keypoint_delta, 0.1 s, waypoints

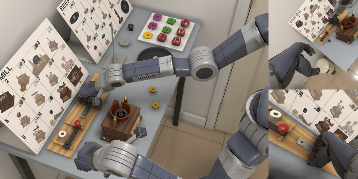R -185 1124 839, -1 100 -4, -93 1 37, 18, tips 17 24 106, 17 69 107, 6 43 75, -10 40 66, -21 39 60. L -111 914 470, 0 100 0, 74 0 -67, 52, tips 15 -13 124, 23 -80 126, 6 -80 125, -10 -40 66, -22 -39 60. Base. Camera 1127, -1 77 64, 100 1 0

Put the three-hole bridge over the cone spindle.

R499501499499499503507500500t500504500i500497501m500500500r500500500l500500500 L500500501503499496496499502t500500500m500500500r500499499l500500500 B500500500
